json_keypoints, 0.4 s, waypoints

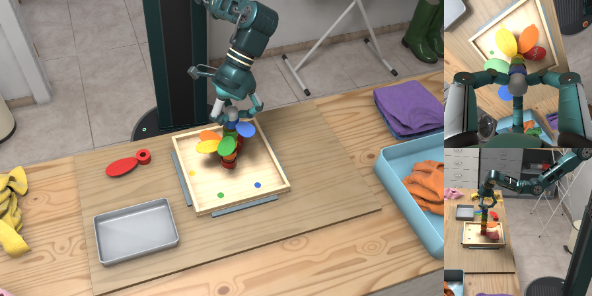R 615 69 230, 0 0 -100, -63 78 0, 28, tips 0 -23 136, 19 11 136, -19 11 135. Camera 1278 -95 966, -61 13 -78, 18 98 3
{"arm": {"points": [615.9, 68.9, 349.5, 630.3, 50.5, 229.4, 600.5, 87.8, 229.6], "thumb": [0.0, -23.4, 136.0], "index": [18.9, 10.9, 135.9], "middle": [-18.5, 10.7, 135.3]}}

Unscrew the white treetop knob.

{"arm": {"points": [614.9, 69.3, 350.6, 631.6, 68.3, 230.6, 598.7, 69.9, 230.5], "thumb": [0.0, -16.4, 132.7], "index": [9.7, 5.4, 130.5], "middle": [-10.7, 6.4, 130.3]}}
